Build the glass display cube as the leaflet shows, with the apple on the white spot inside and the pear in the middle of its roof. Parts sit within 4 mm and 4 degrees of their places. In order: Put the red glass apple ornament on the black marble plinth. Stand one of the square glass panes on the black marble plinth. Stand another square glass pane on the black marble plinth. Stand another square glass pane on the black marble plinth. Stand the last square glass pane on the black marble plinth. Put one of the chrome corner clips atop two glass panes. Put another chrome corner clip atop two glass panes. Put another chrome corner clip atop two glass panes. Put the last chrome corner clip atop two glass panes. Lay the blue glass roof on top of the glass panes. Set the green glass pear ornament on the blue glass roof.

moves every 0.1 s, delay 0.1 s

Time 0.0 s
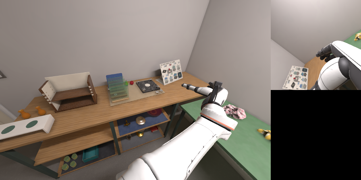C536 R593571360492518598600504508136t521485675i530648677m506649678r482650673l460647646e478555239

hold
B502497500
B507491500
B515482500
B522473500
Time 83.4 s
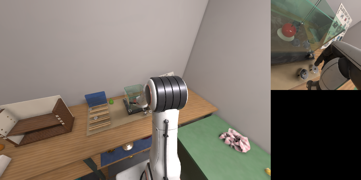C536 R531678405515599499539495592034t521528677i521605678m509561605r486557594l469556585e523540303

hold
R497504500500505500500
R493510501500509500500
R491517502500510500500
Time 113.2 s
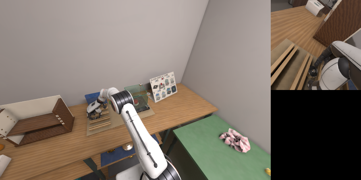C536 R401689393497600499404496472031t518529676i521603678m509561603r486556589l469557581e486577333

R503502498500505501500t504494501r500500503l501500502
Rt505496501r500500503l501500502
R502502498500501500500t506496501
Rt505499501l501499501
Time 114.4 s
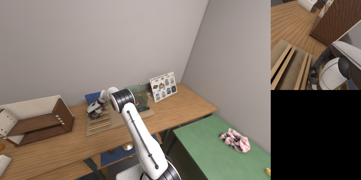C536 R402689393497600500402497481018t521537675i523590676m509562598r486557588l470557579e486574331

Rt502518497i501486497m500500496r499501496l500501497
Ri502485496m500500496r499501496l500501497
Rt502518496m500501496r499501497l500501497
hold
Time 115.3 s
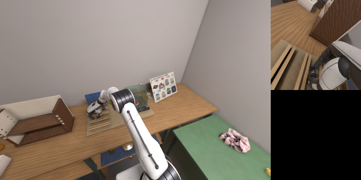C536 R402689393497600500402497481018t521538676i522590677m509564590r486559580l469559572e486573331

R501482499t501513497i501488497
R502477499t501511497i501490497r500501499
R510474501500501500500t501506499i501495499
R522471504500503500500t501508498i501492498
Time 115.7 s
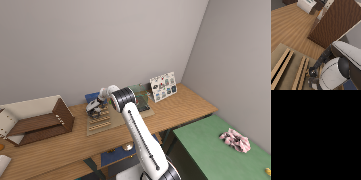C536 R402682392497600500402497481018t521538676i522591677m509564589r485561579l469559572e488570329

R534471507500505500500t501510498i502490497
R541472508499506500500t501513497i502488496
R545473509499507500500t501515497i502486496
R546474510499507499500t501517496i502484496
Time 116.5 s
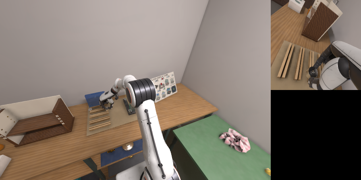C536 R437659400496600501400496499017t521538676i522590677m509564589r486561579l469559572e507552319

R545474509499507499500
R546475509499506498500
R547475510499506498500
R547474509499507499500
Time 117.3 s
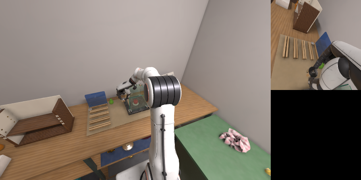C536 R475637409496600502402496519017t520538676i522590677m509564589r486561579l469559572e523543309

R532487507499505499500
R520498504499503499500
R510503501
R505502500500501499500
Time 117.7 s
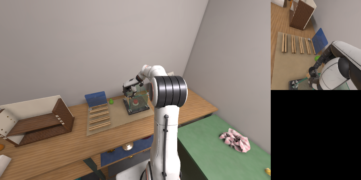C536 R487634411496600501403496526017t520538676i522590677m509564589r486561579l469559572e526542308

hold
hold
hold
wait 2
R500499498
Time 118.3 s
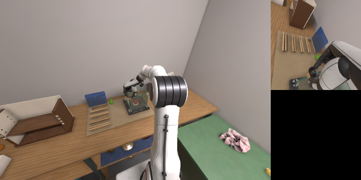C536 R488634411497600501404497526017t520538676i522590677m509564589r486561579l469559572e527542308

R499499498
hold
hold
hold
R500499500500497500500
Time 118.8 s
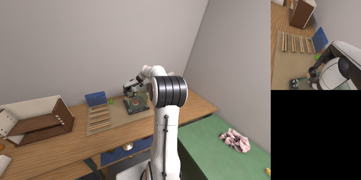C536 R488634411497600501404497526017t520538676i522590677m509564589r486561579l469559572e527542308

R498499502501493500500
R498501502500493500500
R499503500
R500504499500499500500
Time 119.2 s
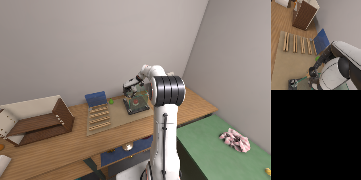C536 R487634412497600501402497519017t520538676i522590677m509564589r486561579l469559572e526544310

R500504499
R500504499t500518495i503481494
R500504499
R501504499
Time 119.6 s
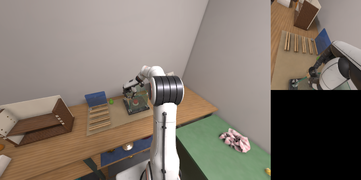C536 R487636412497600501402497518017t520538676i522590677m509564589r486561579l469559572e526544311

R501505500
R501505500
R501506500
R501499499
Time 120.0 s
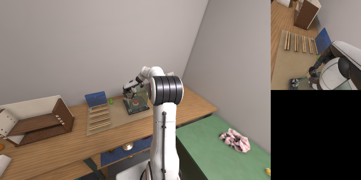C536 R487638413497600501402497518017t520538676i522590677m509564589r486561579l469559572e526545312

hold
hold
hold
hold
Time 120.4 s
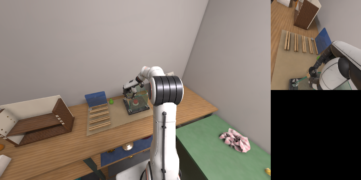C536 R487638412497600501402497518017t520538676i522590677m509564589r486561579l469559572e526545312

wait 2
R501500500
R501502500
R501504500
R501505500
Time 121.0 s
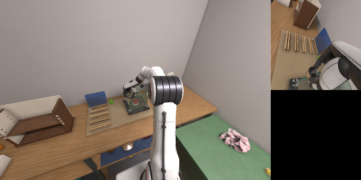C536 R487638413497600501402497518017t520538676i522590677m509564589r486561579l469559572e526545312

R500507500
R500508500t499517497
R501499500500500500500
hold
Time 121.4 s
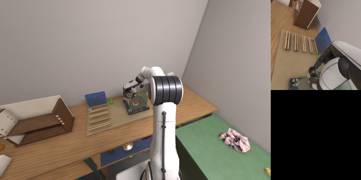C536 R487638413497600501402497519017t521538676i522590677m509564589r486561579l469559572e526545313

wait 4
Rt499515496i503483495
Rt498511497i502487496
Rt498508498i502490497
R501500500501505501500t499506498i501493498
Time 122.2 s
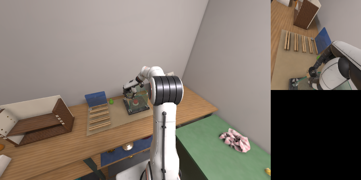C536 R487638413498600501402497519018t520538676i522590677m509564589r486561579l469559572e526545312

R501500500501512501500t499505499i501494499
R501500499500515500500t500504499i501496499m500500501r500500501l500500501
R500500498500514500500t500503500m500500503r500500502l501499502
R500501499501508500500i500497500m500499504r500499503l501499503
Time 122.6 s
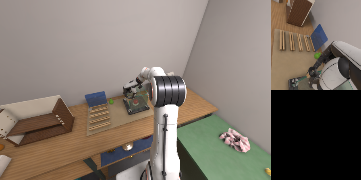C536 R487638413497600501405497530018t520537676i522591677m509564589r486561579l469559572e526543308

R500503499t502503500m500499504r500499503l501499503
R500503499m500499503r500499503l501499503
R500503498t501502500i500497499m500500503
R501502498i500498499m500500503r500499502l501499502
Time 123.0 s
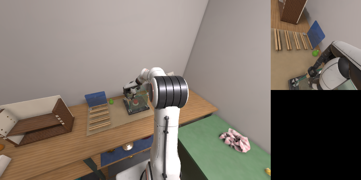C536 R487640413498600502408497540018t520537677i522591678m509562593r486560583l469558575e526542306

R501502499r500499502
Rm500500502
Rt500503499i500496499l500500501
Rm499500502r500500501
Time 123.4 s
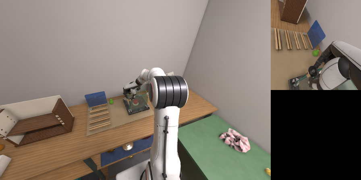C536 R487641413498600502408497540018t521537677i522591677m510562596r486559586l469557578e526542306

hold
Rt500502500i500498500m500500501
R500500499t500501500i500499500m501500500
Rt500499500i500501500m501500499r500500499
Ri500501500
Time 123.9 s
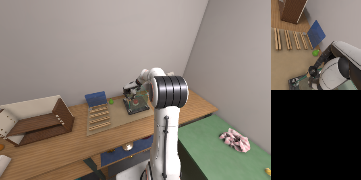C536 R487641413498600502408497540018t521537677i521592678m510562597r486559587l469557578e526542306

Rt500498500i500502500
Rt500497500i500503500
R500496499t500494500i500507500m499500501r500500501l500500501
R500485499499500500500i500507500m499500503r500500503l500500502
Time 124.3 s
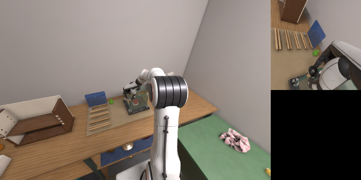C536 R487641413498600502408497540022t520535676i522594678m510562596r486559586l469557578e526542306

R498476499498500498500t501497500i500506500m499501505r500498504l501498504
R489479499501500492500m500502505r500498505l501498504
R479489498504499487500m500500503r500499504l501499504
R474499498505499485500m500500503r500500503
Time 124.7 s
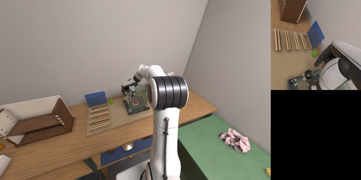C536 R484633413505600502408504539030t521531676i522602678m509563601r486557591l470555582e525541304

R473505499506499485500r500500502
R473508500508499486500m500500503
R472510499509498486500
R471510498511498487500
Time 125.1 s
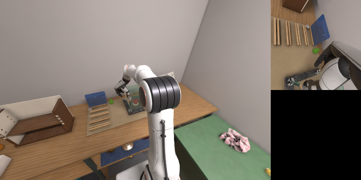C536 R474636414527596511410521539030t521530676i522602678m509562604r486557593l470555584e519541302

R470511498512498488500
R469511497513497490500
R470512498514495492500
R468513498515494494500
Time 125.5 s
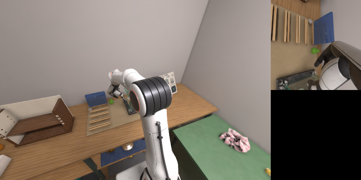C536 R461640414542586528413529541030t521530676i522602678m509562605r486557593l470555584e512541301

R467514498515493495500
R467514498514492498500
R467514498514490500500
R467514498512489502500
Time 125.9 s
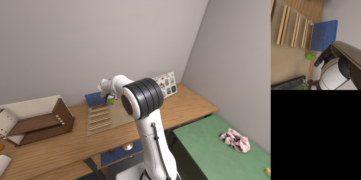C536 R447646415543576549411526538030t521530676i522602678m509562605r486557593l470555584e506542300

R466516498510487504500
R465516499507486506500
R466515499504485507500
R473512500502488506500
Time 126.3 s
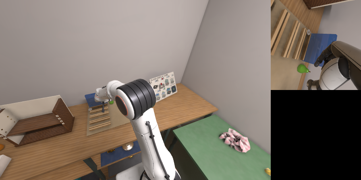C536 R432651416531570564405518526030t521531676i522602678m509562605r486557593l470555584e502544301

R481509501501491505500
R485506501500493505500
R487505501500493504500
R484507501500492504500
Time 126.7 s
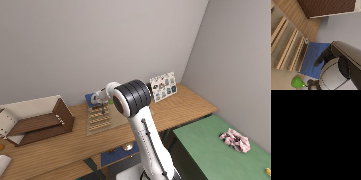C536 R421656416516571569401511512030t521531676i522602678m509562605r486557593l470555584e499546305

R476510502501490506500
R468513503501487508500
R465514504500485508500
R466513503499485507500
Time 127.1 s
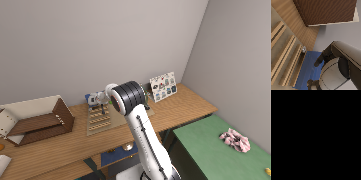C536 R407661417498571570400502495030t521531676i522602678m509562605r486557593l470555584e495551310

R467513503497485507500
R468511504496484505500
R468512504495484503500
R469512504495485501500
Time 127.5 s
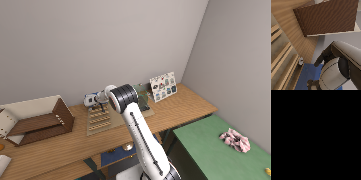C536 R390667418478574564404495472030t521531676i522602678m509562605r486557593l470555584e490560320

R471513504496485498500
R475514504497487497500
R485515502498492498500
R493514501
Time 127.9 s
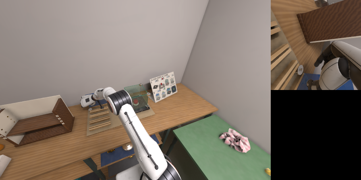C536 R378674419469578554411497454030t521531676i522602678m509562605r486557593l470555584e483574329

R498508500500499501500
R500503500
hold
hold
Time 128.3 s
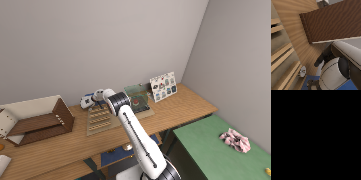C536 R376678419468579553412496453030t521531676i522602678m509562605r486557593l470555584e481579331

hold
hold
hold
R502499500
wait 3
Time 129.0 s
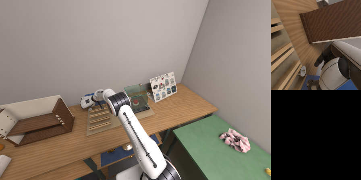C536 R377678419468578553412496453030t521531676i522602678m509562605r486557593l470555584e481579331

R501510497500499500500
R500522495
R500526495
R501521498
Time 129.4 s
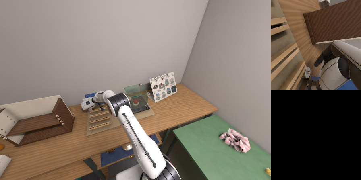C536 R376684418468579553412496452030t521531676i522602678m509562605r486557593l470555584e480581332

R502510499
R501507500500499500500
Rt504499501
hold
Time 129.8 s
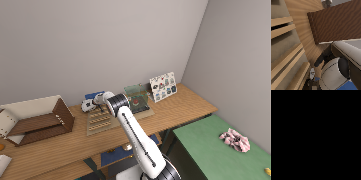C536 R376687418468578554412497452029t518531676i522602678m509562605r486557593l470555584e479583333

R501505501498500501500t505499501
R500503500498502501500
R500501499497505500500t506499501
R500499497497506500500
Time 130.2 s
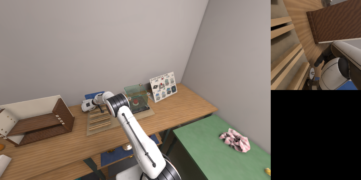C536 R376687418470578555411497455029t519531676i522602678m509562605r486557593l470555584e479582332

R500498497499504501500t501500500
R501499498t498500499
R502502499500500500500
R502503499t498500500
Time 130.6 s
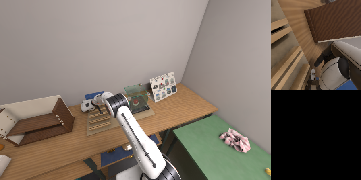C536 R376688417473579555409496459030t523531677i522602678m509562605r486557593l470555584e479581331

R501501499
hold
hold
R501499500t500502500
Rt500505500i500496500
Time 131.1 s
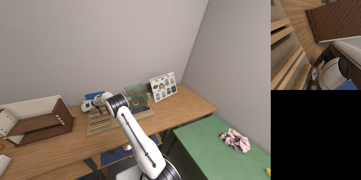C536 R376689417473579554409496459030t521531677i522602678m509562605r486557593l470555584e479582331

R501500500t500505500
R501498500t500501500
R501493500t500498500i500496500
R501486499
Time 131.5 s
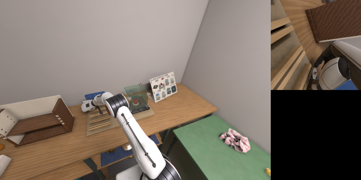C536 R376689417473579554409497459025t522534677i522598678m509562605r486557593l470555584e479582331

R502481499t500499500i499496500
R503478497i499496500
R509481489
R515486479i500496500
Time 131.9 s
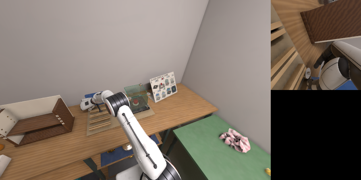C536 R376682417473579554409496459025t521532677i521594678m509562605r486557593l470555584e480578329

R520493472i500495500
R523498470
R524501469i501495500
R522502470i501495500
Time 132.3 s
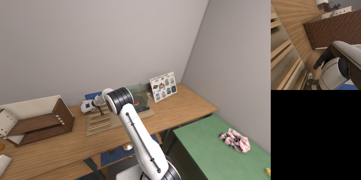C536 R385678405472579555409496459022t521532677i522589678m509562605r486557593l470555584e485566323

R518506476i501495500
R513509483499500499500i500495500
R508507491i500495500
Ri500495500
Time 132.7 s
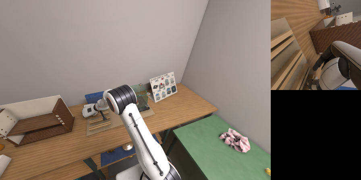C536 R392681396472579555409496459018t521533677i523583678m509562605r486557593l470555584e488560318

Ri501495500
R501499499i501495500
Ri501495500
Rt500505499i500498499
